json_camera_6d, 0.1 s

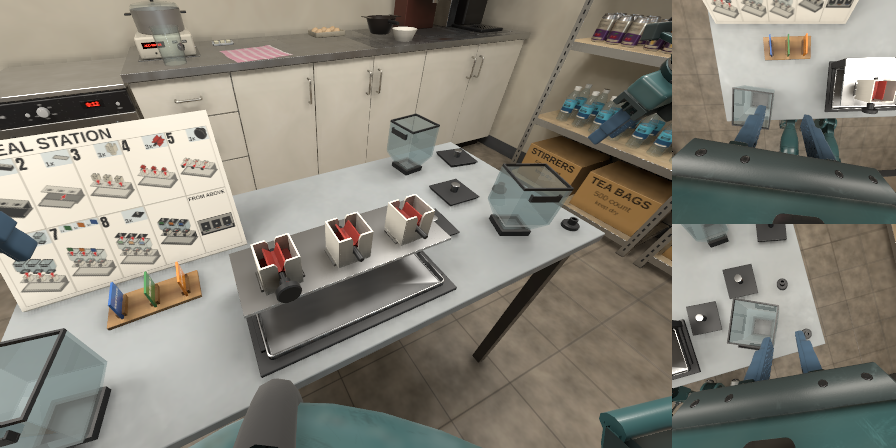R 502 -169 525, -3 39 92, 92 -34 18, 32. L -313 23 248, -4 61 79, 98 -13 14, 50. Base. Camera 484, 0 -74 -67
{"right": {"position": [0.502, -0.169, 0.525], "rotation": [-0.379, -0.857, 0.350, 0.925, -0.337, 0.177], "gripper": 0.032}, "left": {"position": [-0.313, 0.023, 0.248], "rotation": [-0.191, -0.783, 0.592, 0.981, -0.130, 0.145], "gripper": 0.050}, "base": [0.000, 0.000, 0.000]}

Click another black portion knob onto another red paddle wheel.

{"right": {"position": [0.534, -0.136, 0.569], "rotation": [-0.226, -0.920, 0.319, 0.974, -0.214, 0.074], "gripper": 0.032}, "left": {"position": [-0.319, 0.023, 0.247], "rotation": [-0.189, -0.777, 0.601, 0.981, -0.124, 0.149], "gripper": 0.050}, "base": [0.000, 0.000, 0.000]}
